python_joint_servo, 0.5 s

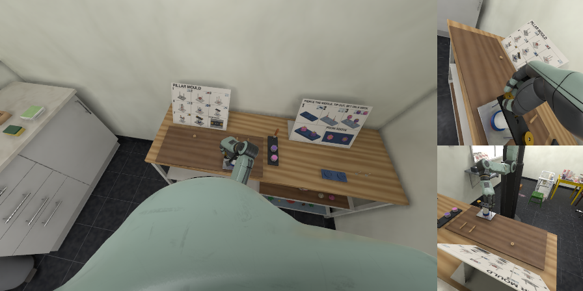R joints 32 1 104 30 -79 -51, 527 -143 149, 4 1 -100, 94 34 4, 18, tips 20 38 148, 31 73 150, 8 76 150, -13 49 72. Torso joints 834. Camera 97 -12 979, 51 -10 -86, -19 -98 0
arm.servo_j([0.557, 0.024, 1.807, 0.526, -1.384, -0.884])
arm.gripper.move(0.018)
arm.move_thumb(0.020, 0.038, 0.148)
arm.move_index(0.031, 0.073, 0.150)
arm.move_middle(0.008, 0.076, 0.150)
arm.move_ring(-0.013, 0.049, 0.072)
torso.move(0.834)

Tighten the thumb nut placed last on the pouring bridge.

arm.servo_j([0.495, -0.045, 1.881, 0.364, -1.245, -0.576])
arm.gripper.move(0.002)
arm.move_thumb(0.022, 0.062, 0.140)
arm.move_index(0.029, 0.060, 0.146)
arm.move_middle(0.008, 0.062, 0.144)
arm.move_ring(-0.014, 0.052, 0.068)
